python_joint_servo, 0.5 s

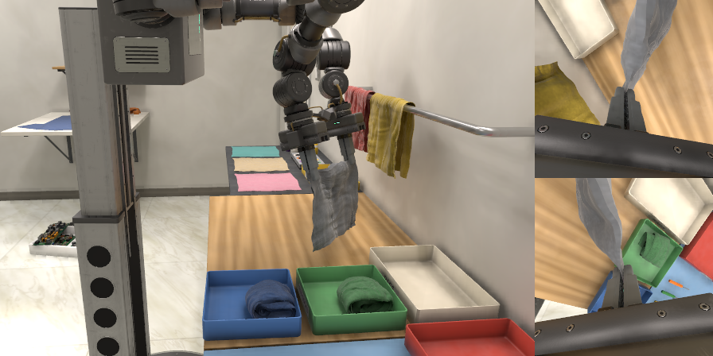R joints 97 -1 -131 120 -67 -21 157, 423 -137 247, 25 -19 -95, 74 -59 32, 3. L joints 94 4 -125 94 -44 -12 50, 541 18 248, 24 -19 -95, -75 58 -30, 3. Torso joints 937. Base. Camera 300 -1165 537, 1 96 -28, 100 -1 1
right.servo_j([1.699, -0.015, -2.287, 2.089, -1.172, -0.358, 2.732])
right.gripper.move(0.003)
left.servo_j([1.644, 0.077, -2.174, 1.643, -0.771, -0.205, 0.875])
left.gripper.move(0.003)
torso.move(0.937)
base.move(0.000, 0.000, 0.000)

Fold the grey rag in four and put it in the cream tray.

right.servo_j([1.551, -0.006, -2.274, 1.994, -1.220, -0.448, 2.687])
right.gripper.move(0.000)
left.servo_j([1.536, 0.086, -2.185, 1.579, -0.735, -0.265, 0.798])
left.gripper.move(0.000)
torso.move(0.941)
